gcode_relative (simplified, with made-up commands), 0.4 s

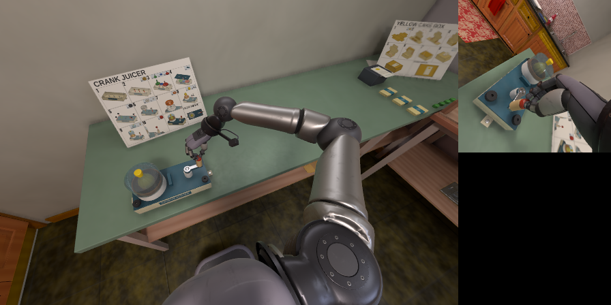R 456 -47 153, 4 8 -100, 0 100 8, 1, tips 13 31 104, 20 46 105, 5 44 103, -8 33 55. Base. Head -22 55. Camera 115 -29 631, 53 -21 -82, -37 -93 0

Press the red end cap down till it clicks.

G91 G1 X-0.2 Y0.2 Z-1.2 A0.0 B0.0 C0.0 S0.0
M100 (thumb) 0.3 7.2 -1.5
M100 (index) -0.3 -2.3 -0.7
M100 (middle) -0.4 -2.8 -1.6
M100 (ring) 0.0 0.2 -2.1
